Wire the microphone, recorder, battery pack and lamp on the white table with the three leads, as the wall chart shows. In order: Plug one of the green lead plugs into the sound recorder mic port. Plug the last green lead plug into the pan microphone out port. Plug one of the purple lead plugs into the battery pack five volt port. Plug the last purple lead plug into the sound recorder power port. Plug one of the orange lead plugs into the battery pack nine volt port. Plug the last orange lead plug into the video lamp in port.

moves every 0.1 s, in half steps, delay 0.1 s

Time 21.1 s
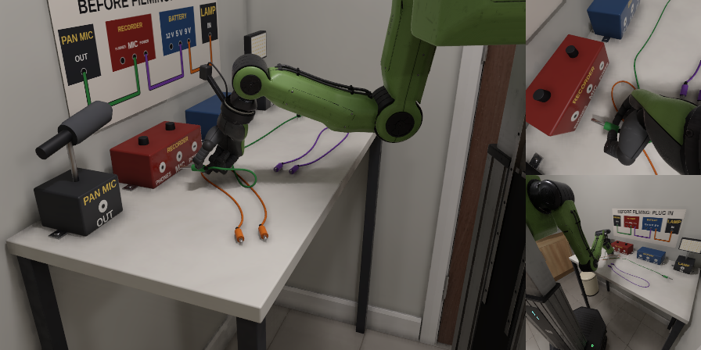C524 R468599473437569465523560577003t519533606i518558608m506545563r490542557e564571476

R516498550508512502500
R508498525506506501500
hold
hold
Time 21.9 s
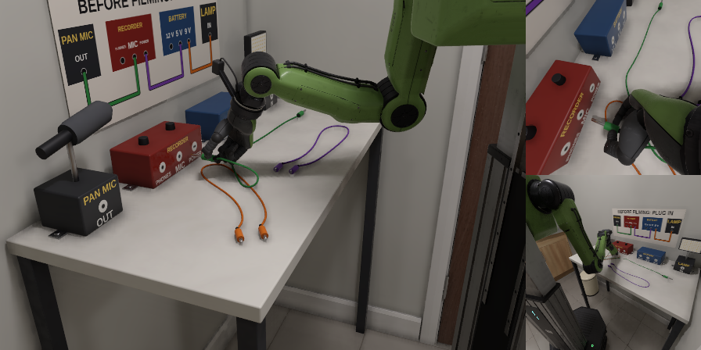C524 R470599480434570471526557578003t519533606i518558608m506545563r490542557e566569481

R500500500500500500500
hold
hold
R488506505502498500500
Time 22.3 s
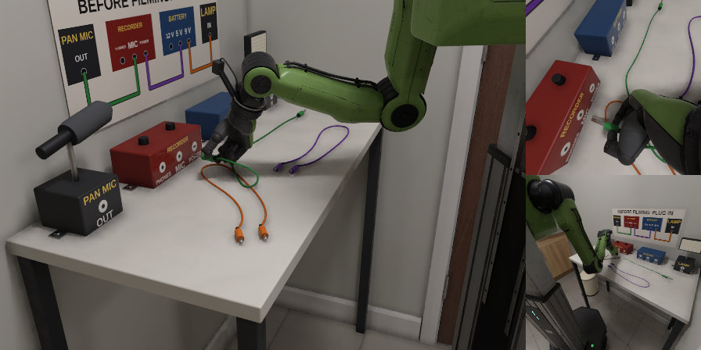C524 R470599480434570471526557578003t519533606i518558608m506545563r490542557e566569481

R479512511504496499500
R474510514504496499500
R478506513
R481502510502498500500
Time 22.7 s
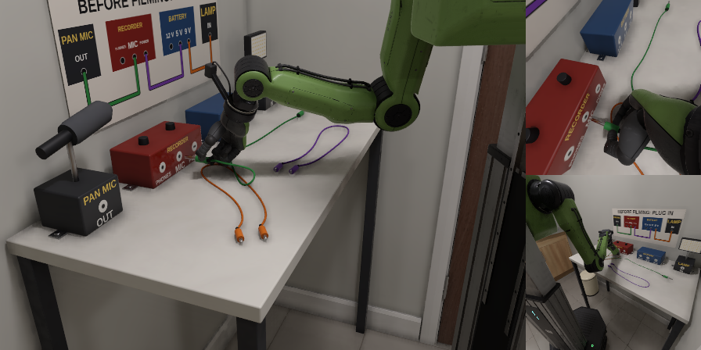C524 R465601483435571472525555580003t519533606i518558608m506545563r490542557e562569482

R486500507
R488498505
R491500504500500500500
R491500504
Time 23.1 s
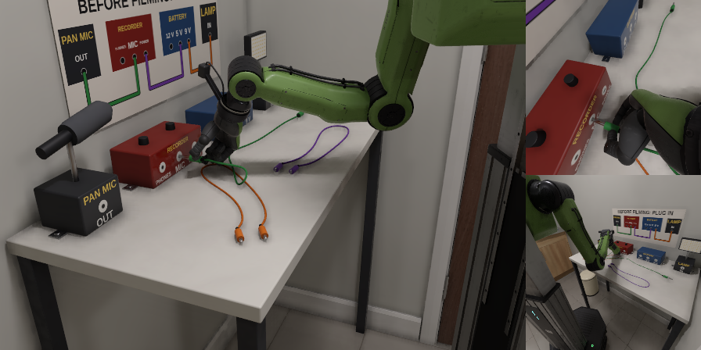C524 R463601484435571472524554580003t519533606i518558608m506545563r490542557e560569482

R493500504500500498500
hold
R500500500500500500500
R500500500
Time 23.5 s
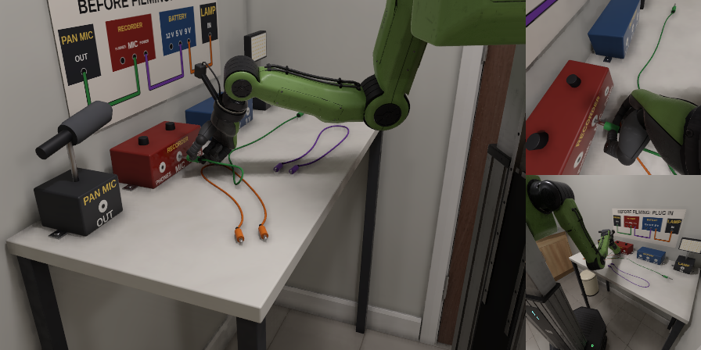C524 R462601484436571472525554581003t519533606i518558608m506545563r490542557e558569482

hold
hold
hold
hold
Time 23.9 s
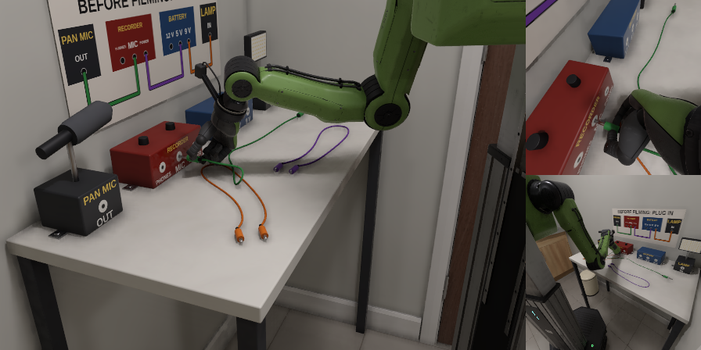C524 R462601484435571472525554581003t519533606i518558608m506545563r490542557e559569482

R498498501t500507497i501494496m500500501
R493498502t501511495i502490494
R489500503
R486500505502500500500i502489494r500501499
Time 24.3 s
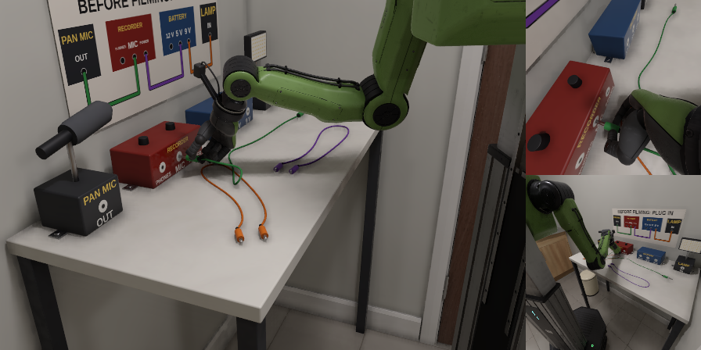C524 R461601485436571472525554581002t518535606i518558607m506545564r490542557e557569482

R482498506t502513494i503487493m500500499
R478498507t502515493i503485491
R478500507t502517491i504483489
R477496509502500500500t503519489i504481487
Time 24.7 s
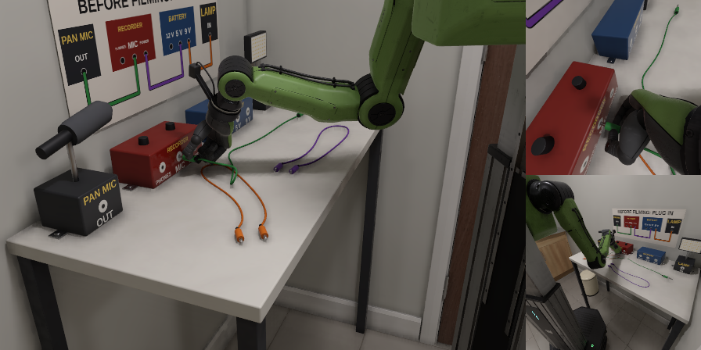C524 R459601486436572473525553581001t517535605i518558608m506545563r490543556e555568482

R473498510t504520488i505479485
R468498511502498500500t504522487
R464498512
R464498513
